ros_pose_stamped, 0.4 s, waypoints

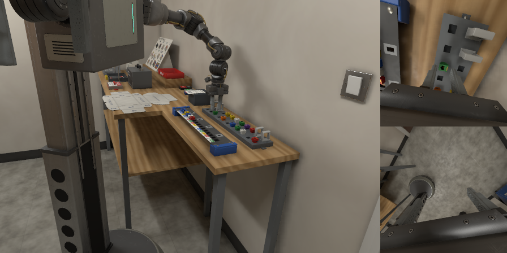R 329 -560 448, 0 0 -100, 0 -100 0, 110. L 387 515 61, 0 0 -100, 82 58 0, 32. Base. Camera 558 -823 479, -21 91 -37, 97 24 3
right_pose: {position: {x: 0.3288, y: -0.5598, z: 0.4476}, orientation: {x: -1.000, y: 0.000, z: 0.000, w: 0.000}}
right_gripper: {position: 0.1100}
left_pose: {position: {x: 0.3870, y: 0.5147, z: 0.0611}, orientation: {x: 0.460, y: 0.888, z: -0.001, w: 0.000}}
left_gripper: {position: 0.0323}
base: {forward: 0.0000, left: 0.0000, turn_left: 0.000}

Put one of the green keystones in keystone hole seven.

right_pose: {position: {x: 0.3288, y: -0.5601, z: 0.4474}, orientation: {x: -1.000, y: 0.000, z: 0.000, w: 0.000}}
left_pose: {position: {x: 0.3862, y: 0.5142, z: 0.0406}, orientation: {x: 0.460, y: 0.888, z: 0.000, w: 0.000}}
base: {forward: -0.0001, left: 0.0000, turn_left: 0.000}
